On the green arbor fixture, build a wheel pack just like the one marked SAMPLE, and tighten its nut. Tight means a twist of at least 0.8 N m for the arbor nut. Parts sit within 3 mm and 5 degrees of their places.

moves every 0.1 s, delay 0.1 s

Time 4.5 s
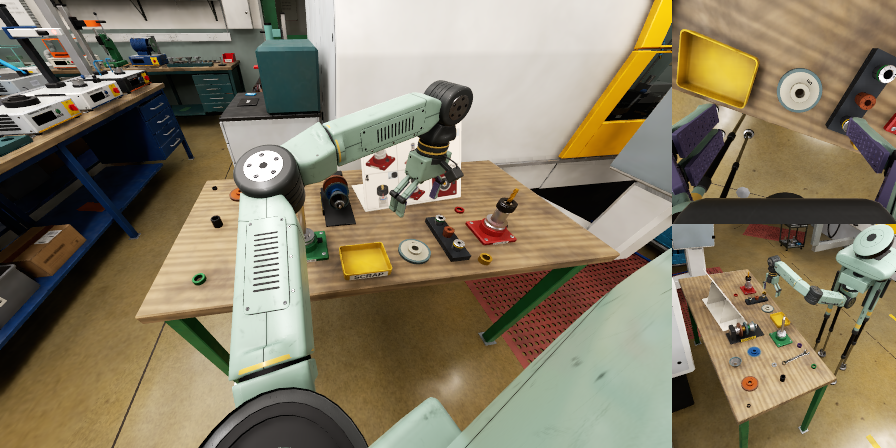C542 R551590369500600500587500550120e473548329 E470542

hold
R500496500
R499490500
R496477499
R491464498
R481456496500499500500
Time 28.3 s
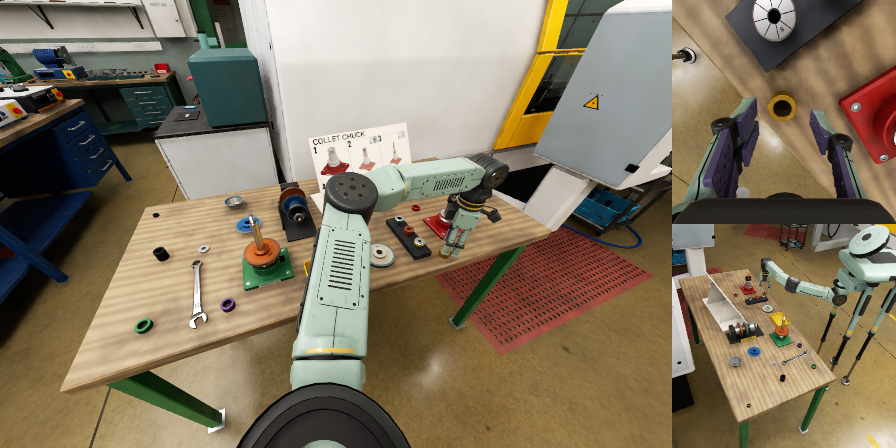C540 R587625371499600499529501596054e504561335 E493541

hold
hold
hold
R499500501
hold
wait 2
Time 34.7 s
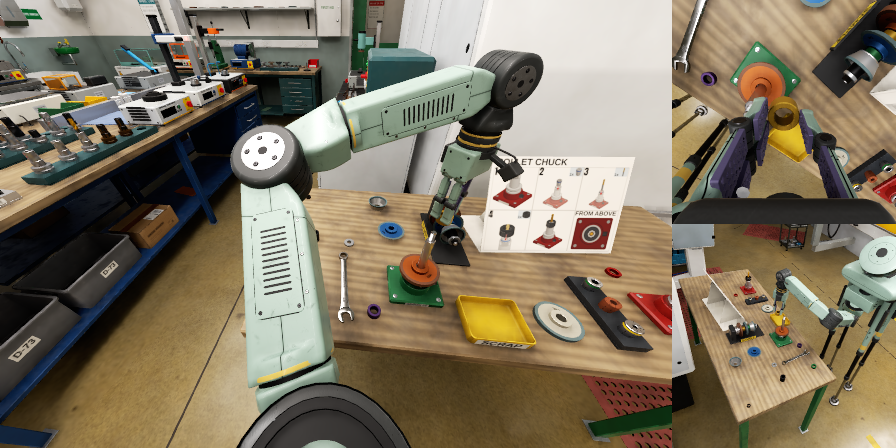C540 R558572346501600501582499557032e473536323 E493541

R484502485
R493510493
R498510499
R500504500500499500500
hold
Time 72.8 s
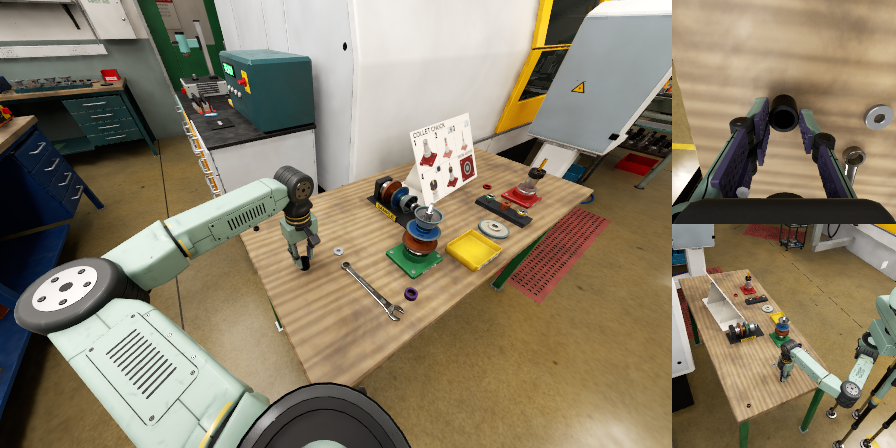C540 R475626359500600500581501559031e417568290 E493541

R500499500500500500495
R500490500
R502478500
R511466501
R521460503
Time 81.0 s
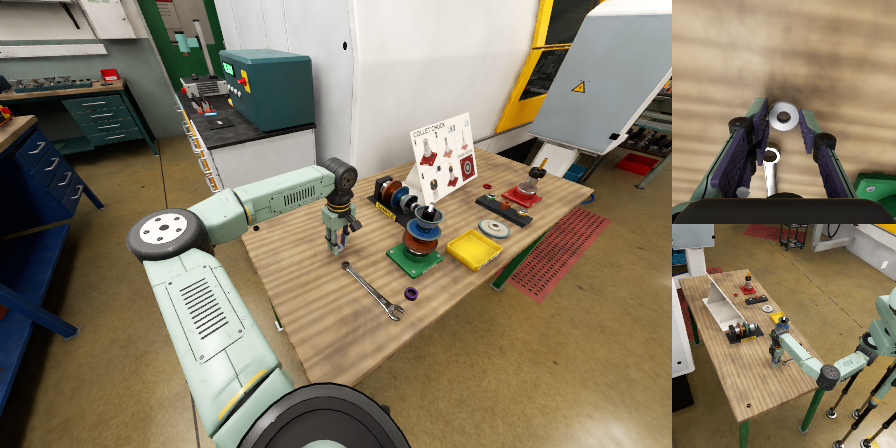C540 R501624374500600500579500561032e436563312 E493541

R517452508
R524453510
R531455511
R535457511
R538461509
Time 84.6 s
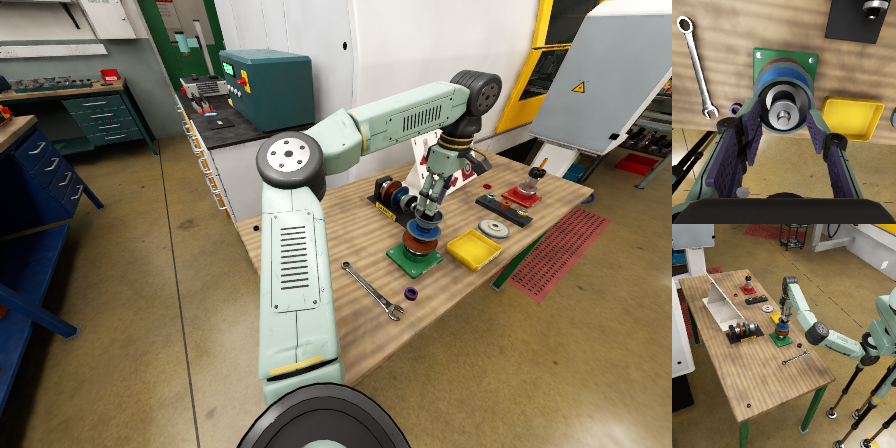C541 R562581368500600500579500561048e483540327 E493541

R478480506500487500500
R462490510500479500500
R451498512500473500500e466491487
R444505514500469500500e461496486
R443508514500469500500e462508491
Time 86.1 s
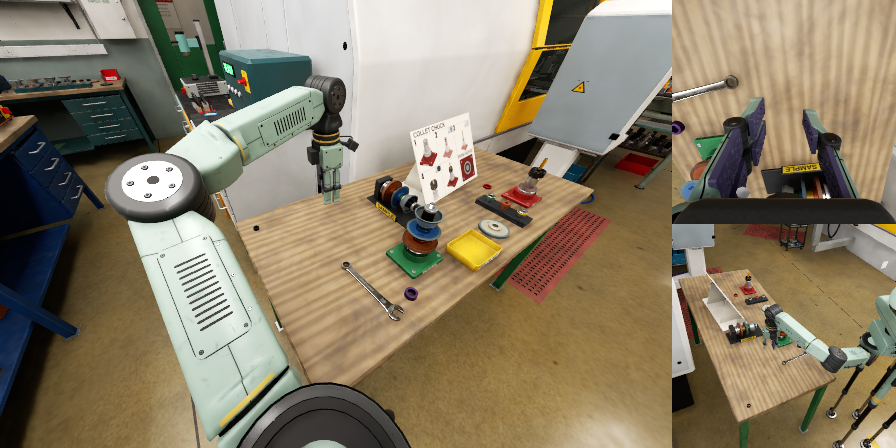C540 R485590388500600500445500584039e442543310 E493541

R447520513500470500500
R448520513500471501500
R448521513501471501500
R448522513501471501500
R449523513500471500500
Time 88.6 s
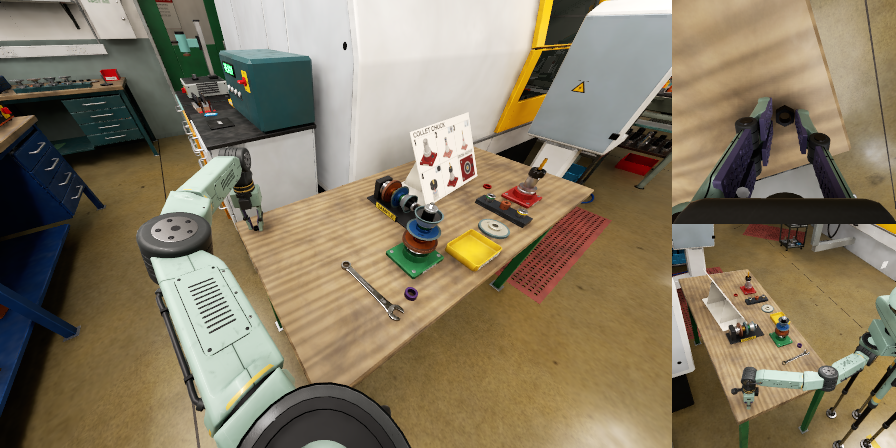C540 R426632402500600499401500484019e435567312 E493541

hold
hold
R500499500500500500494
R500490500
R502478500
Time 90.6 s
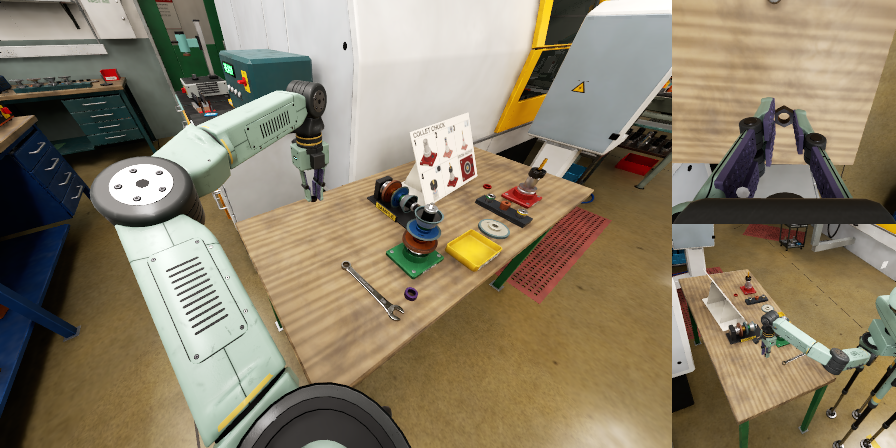C540 R491587386499600500420499440018e444540310 E493541

R553486486500489499500e519497513
R554486487499489500500
R556485486500489500500e527493515
R555486486500489500500e526500516
R554488486500489499500e528498515
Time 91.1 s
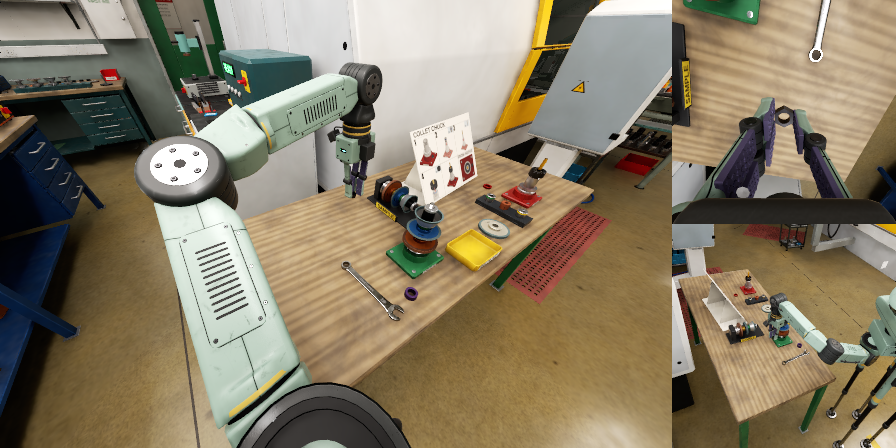C540 R516580379499600500432499427018e456538317 E493541

R555489486500489500500
R556489486500489500500
R555490486500489500500e536501515
R554492487500489499500e536505515
R553496487500490499500e536502511
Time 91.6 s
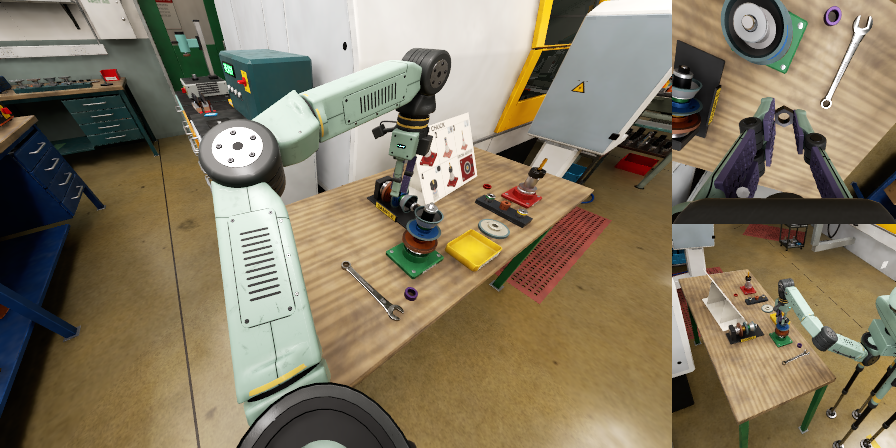C540 R544575372499600500448499415018e474537324 E493541

R548499488500491500500e535497506
R532505492500494500500
R517510496500496499500
R504509499
hold
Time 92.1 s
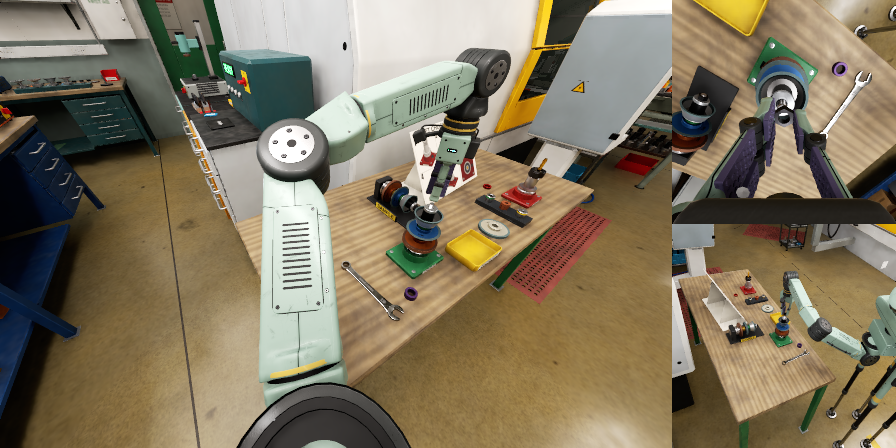C540 R561576368500600499459499409018e484537326 E493541

hold
hold
R500503501
R499506501501500500500
R499508501
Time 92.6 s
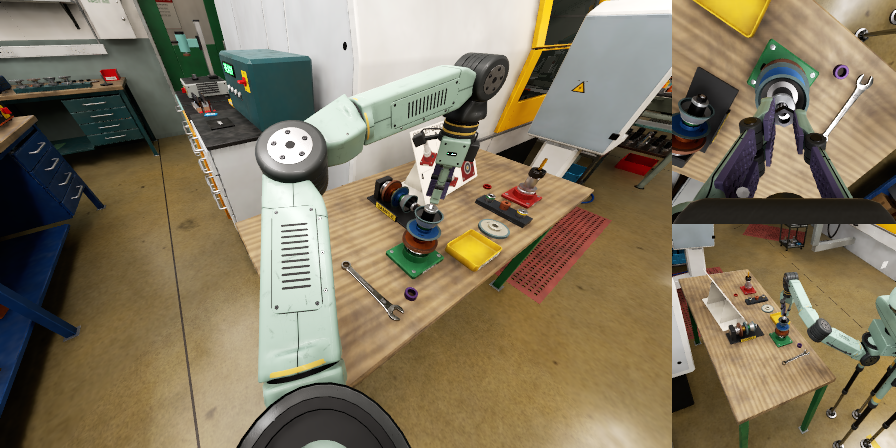C540 R561578368500600500459500409018e484537326 E493541

R499507501
R500505500
hold
hold
R500500499500523500500
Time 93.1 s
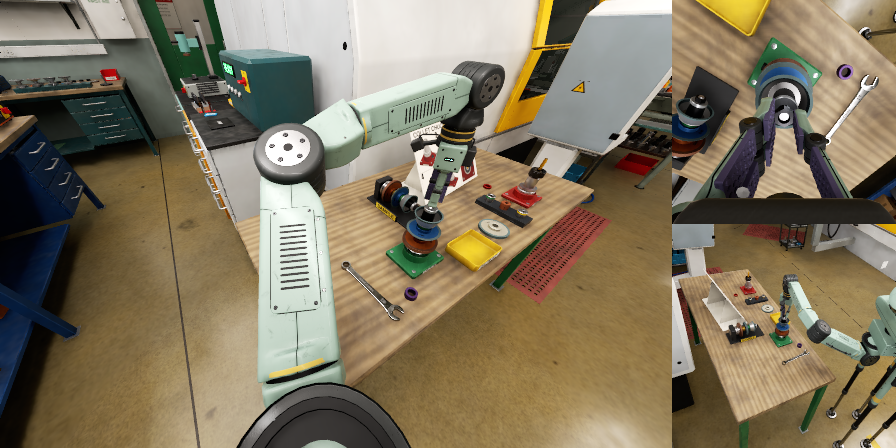C540 R561580368500600500459500409018e483538327 E493541

R500500499500546501500
R500500499500557501500
R500500499500558500500
R500500499500558500500
R500500499500559500500
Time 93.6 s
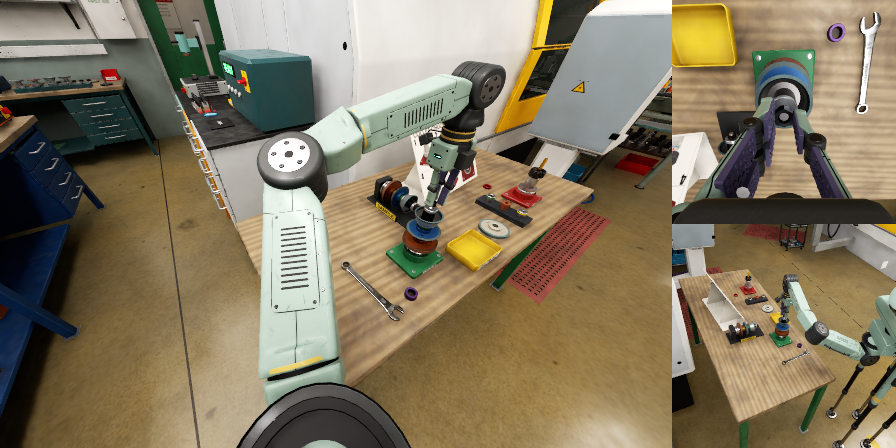C540 R561580368500600501406500467018e483543329 E493541

R500500499500560500500
R499500499500559501500
R499500499500558501500
R499500499500558501500
R499500499499559501500e501500500
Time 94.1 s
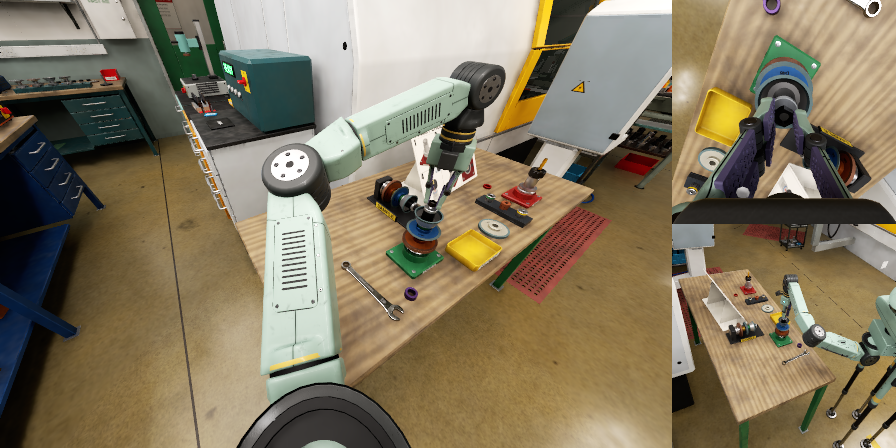C540 R561580368500600501423500564018e484548331 E493541

R499500499499558501500
R499500499500558501500
R499500499500558501500e499499499
R499500499500559501500
R499500499500559501500
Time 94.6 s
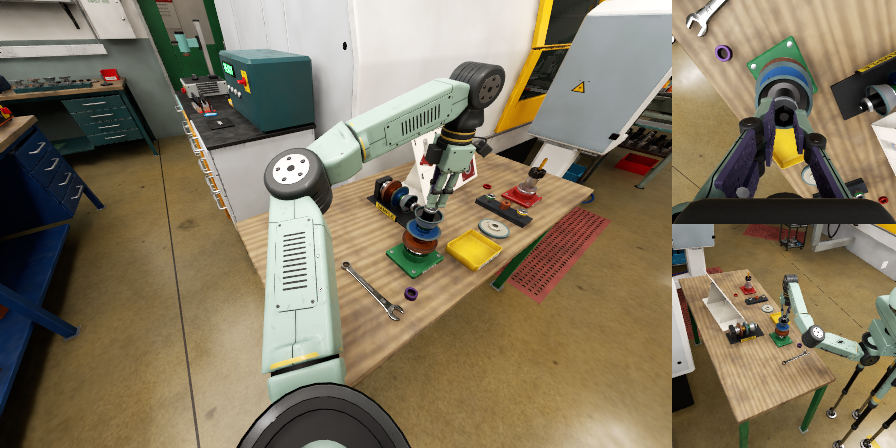C540 R561580368500600501516499599018e484548331 E493541

R499500499500558501500e501503501
R499500499500558501500e499495498
R499500499500558501500
R499500500500559501500
R499500500499558501500e501497499
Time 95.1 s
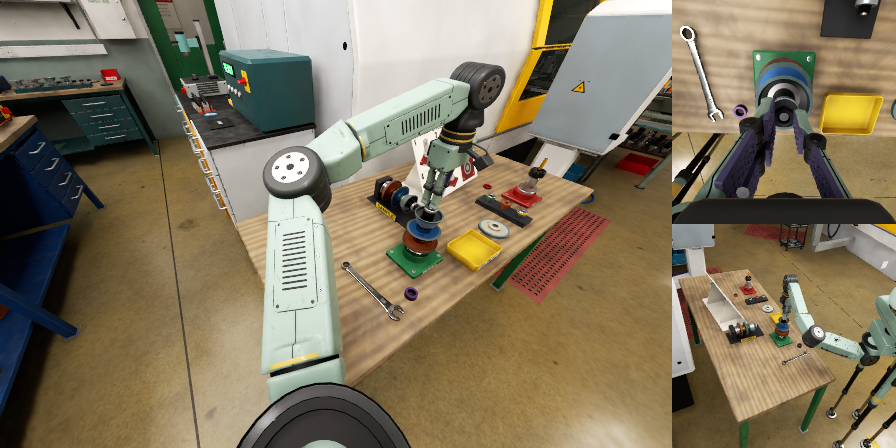C540 R561580368500600501593500537018e484549332 E493541

R499500500499557501500
R499500499500559501500
R500500499500555500500
R500500499500535500500
R500500499500514500500
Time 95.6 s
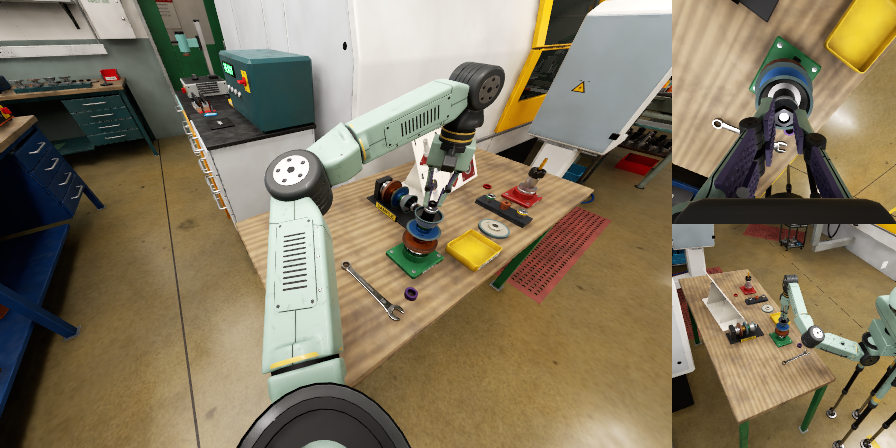C541 R561580368500600500583500444018e484550332 E493541

hold
hold
R500500499500499501511
R500500499500494501500
R500500500500475500500
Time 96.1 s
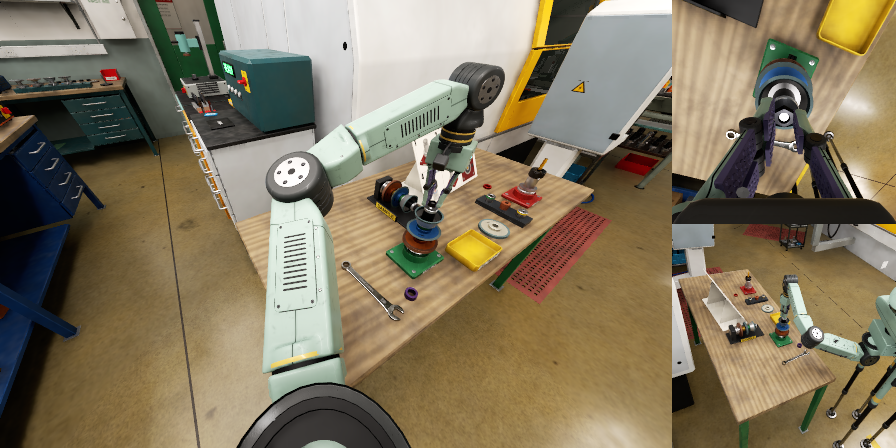C540 R561580368499600500581501441026e485550332 E493541

R500500501500454499500e497490496
R500500500500444500500
R500500500500441500500
R500500500500442500500
R499500500500442499500
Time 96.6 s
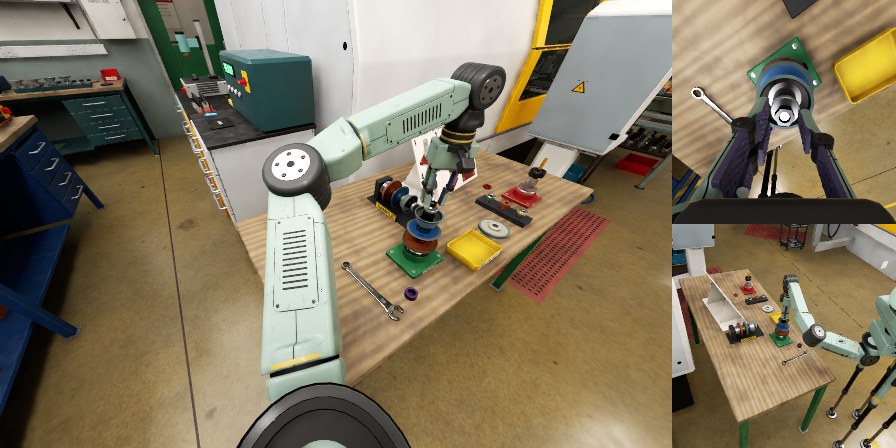C540 R561580368499600500598500520029e484545330 E493541

R500499500500442499500
R500499500500442500500
R500500500500441500500
R500500500500442500500
R500500500500441500500e499493496
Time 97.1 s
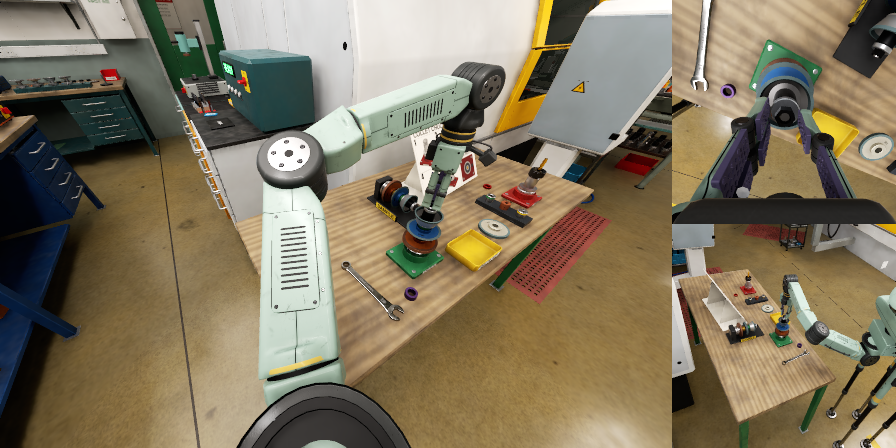C540 R561580368500600500523500597029e483539327 E493541

R500500500500442500500e500498499
R500500500500442500500e499499499
R500500500500442500500e499502501
R500500500501442500500
R500500500500443500500e500500500
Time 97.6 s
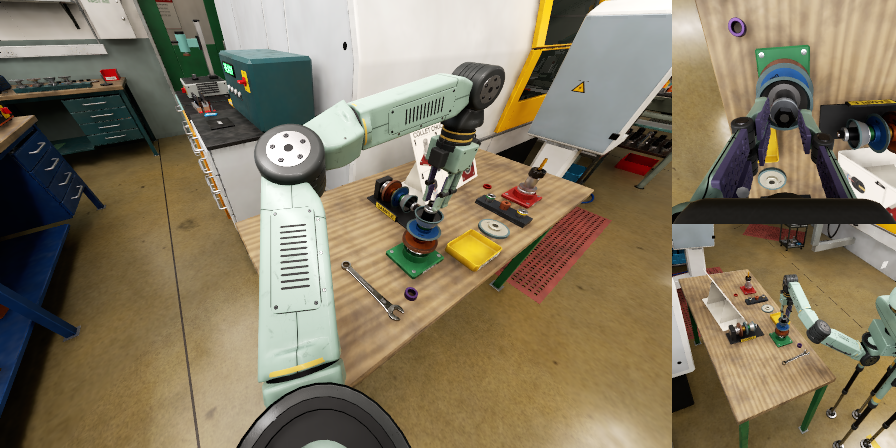C540 R561580368500600500435500576029e483539327 E493541

R500500500500442500500e500501500
R500500500500441500500e500501500
R500500500500441500500e500502501
R500500500500445500500
R500500500500463500500
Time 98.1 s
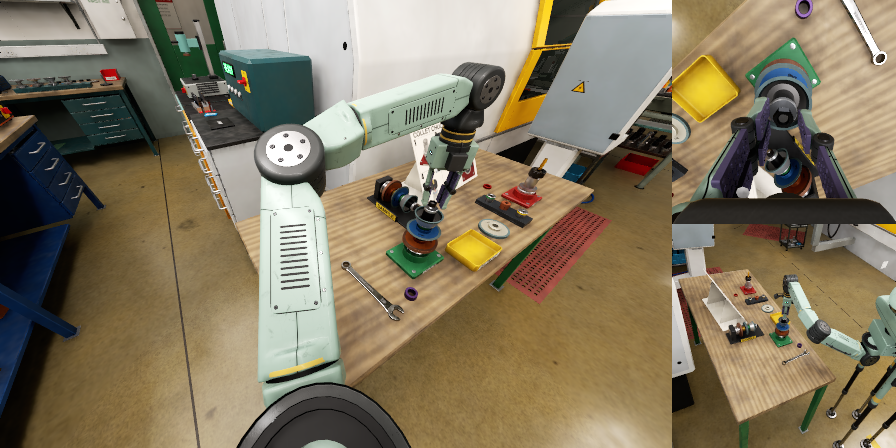C540 R561580368500600500401500485029e483539327 E493541

R500500500500483500483
hold
R500500500500505500500
R500500500500525500500
R499500500500546500500
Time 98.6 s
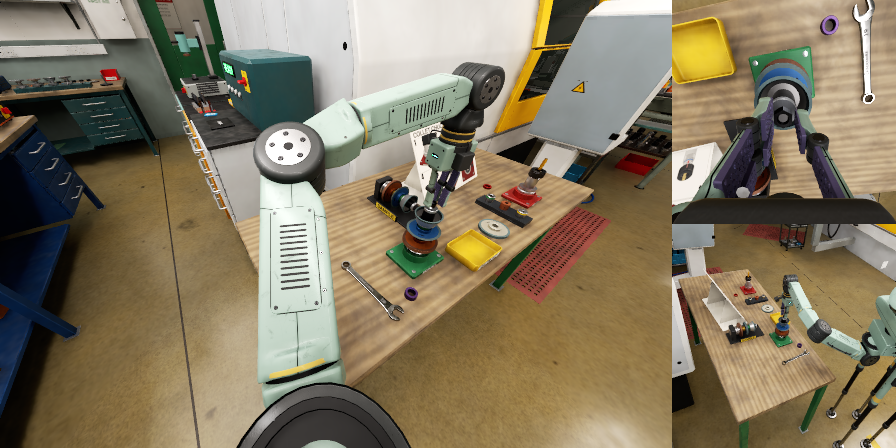C540 R561580368500600500404500473019e483538327 E493541

R499500500500558500500
R500500500500558500493
R500500500500558500500
R500500500500559500500
R500500500500558500500
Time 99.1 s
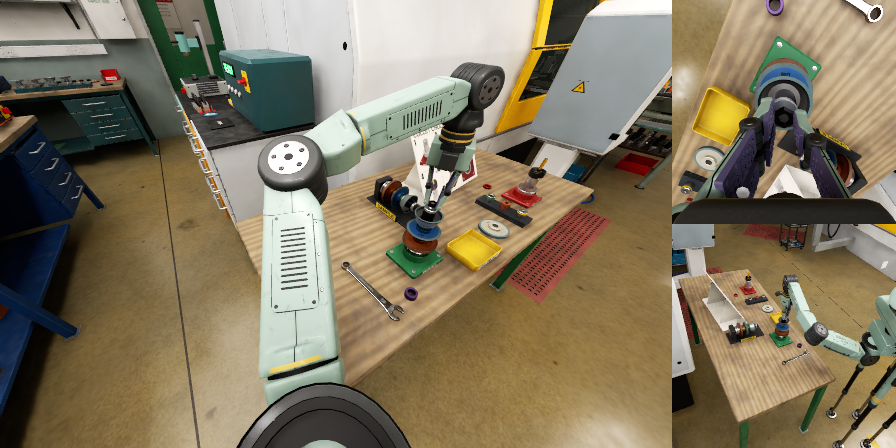C540 R561580368500600500427500569018e483544330 E493541

R500500499500559500500
R500500499500559500500
R500500499500560500500
R500500499500560500500e500500500
R500500499500559501500
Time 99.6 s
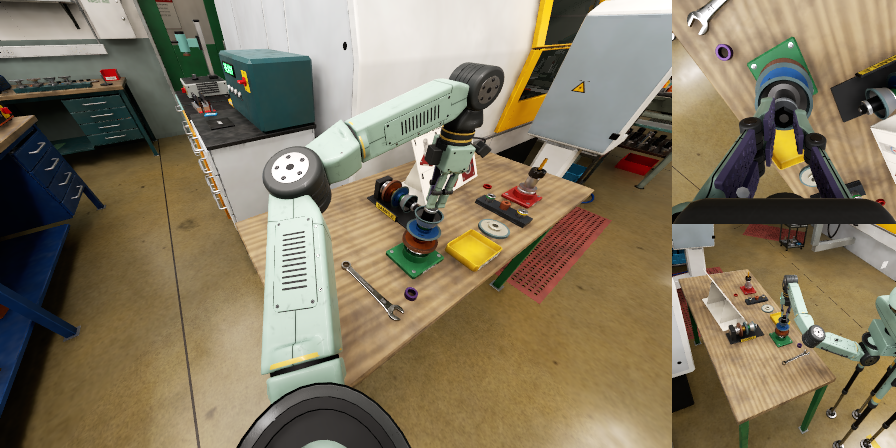C540 R561580368500600500512500599018e484548331 E493541

R500500499500559501500
R500500499500559500500e500499500
R500500499500560500500
R500500499500560500500
R500500498500559501500e500498499
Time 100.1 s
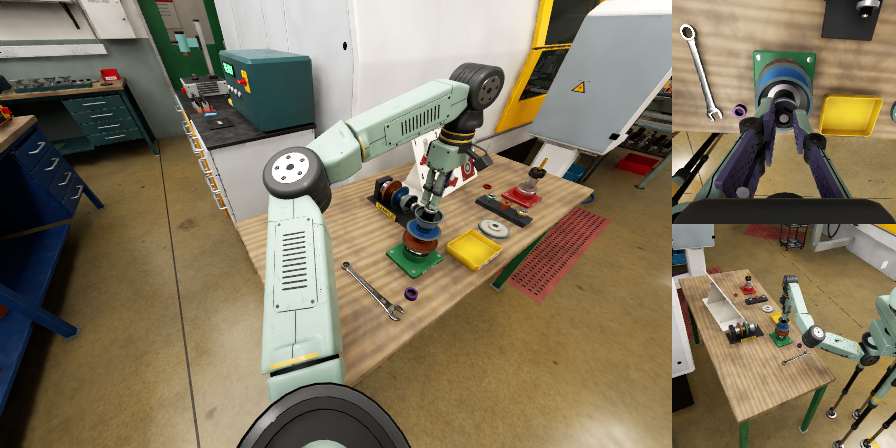C540 R561581368500600501592500539018e484549332 E493541

R500500498500559501500e499493497
R500500498499559501500
R499500498499555501500
R499500498499535501500
hold
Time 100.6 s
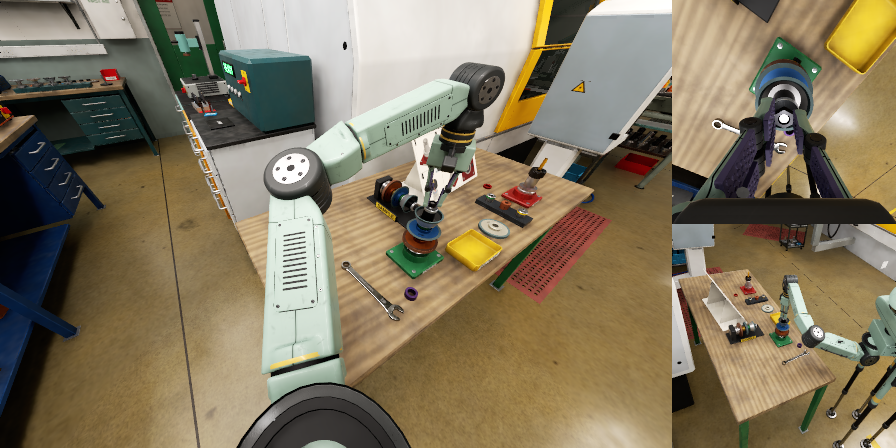C541 R561580368500600501581500441018e484550331 E493541

R499500498500503500500
hold
hold
R500500500500500500500
hold
hold
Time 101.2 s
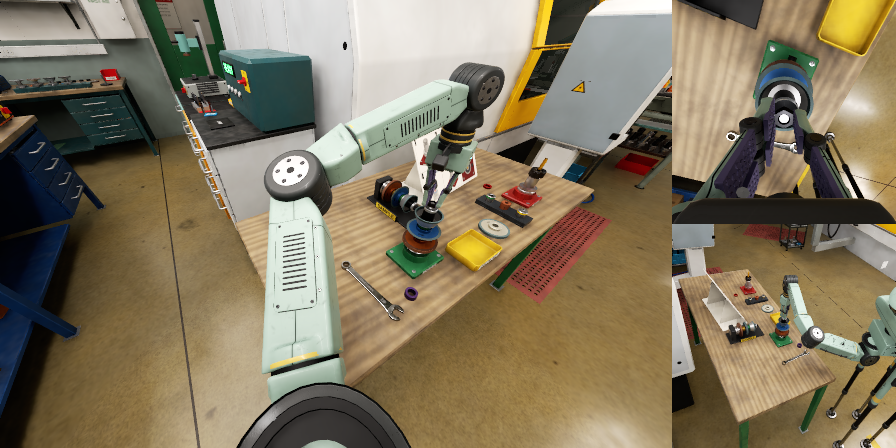C540 R561580368501600501579500439018e484550332 E493541

hold
R499500499500498500511
R499500499499493501500
R500500499499474501500
R501500500500455500500
R500500500500444500500
